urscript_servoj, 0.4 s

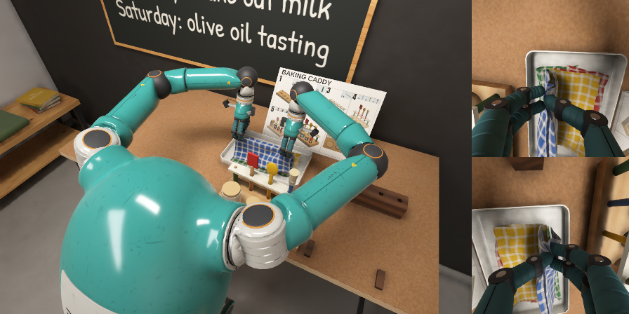R joints 104 53 -68 89 99 -97 -123, 518 -135 126, -13 1 -99, -99 -4 13, 0, tips 0 -5 141, 12 8 144, -12 6 146. L joints 107 42 -70 82 -83 97 66, 520 58 124, -12 1 -99, 99 3 -12, 0, tips 0 1 141, 12 -15 146, -12 -14 146. Torso joints 419. Base. Camera -192 -331 828, 61 35 -71, 50 -87 0
servoj([1.8108, 0.9327, -1.1928, 1.5493, 1.7220, -1.6937, -2.1521]) # right
rq_move(255) # right
set_thumb([0.000, -0.005, 0.141]) # right
set_index([0.012, 0.008, 0.144]) # right
set_middle([-0.012, 0.006, 0.146]) # right
servoj([1.8716, 0.7248, -1.2139, 1.4271, -1.4484, 1.6985, 1.1498]) # left
rq_move(255) # left
set_thumb([0.000, 0.001, 0.141]) # left
set_index([0.012, -0.015, 0.146]) # left
set_middle([-0.012, -0.014, 0.146]) # left
set_torso([0.419])
set_base([0.000, 0.000, 0.0000])

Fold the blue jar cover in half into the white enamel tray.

servoj([1.8035, 0.9021, -1.2010, 1.4804, 1.6999, -1.6862, -2.1960]) # right
set_thumb([0.000, 0.013, 0.131]) # right
set_index([0.012, -0.007, 0.137]) # right
set_middle([-0.012, -0.015, 0.134]) # right
servoj([1.8657, 0.6987, -1.2244, 1.3600, -1.4664, 1.6882, 1.1035]) # left
set_thumb([0.000, -0.016, 0.130]) # left
set_index([0.012, 0.004, 0.137]) # left
set_middle([-0.012, 0.006, 0.137]) # left
